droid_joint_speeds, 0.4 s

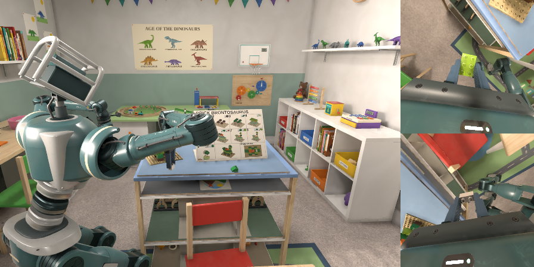R joints 133 64 -123 132 -73 84 -41, 327 -248 131, 0 -1 -100, -97 -22 0, 30. L joints 113 59 -103 128 -84 81 -136, 383 201 130, 18 -8 -98, -40 -91 0, 30. Torso joints 258. Base. Camera -436 -854 584, 82 49 -31, 51 -86 0

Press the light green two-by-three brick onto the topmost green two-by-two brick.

[0.00, -0.01, 0.00, 0.00, 0.00, 0.00, 0.00, 1.00, 0.00, 0.01, 0.00, 0.00, 0.00, 0.00, 0.00, 1.00, 0.000, -0.002, 0.002, 0.281]
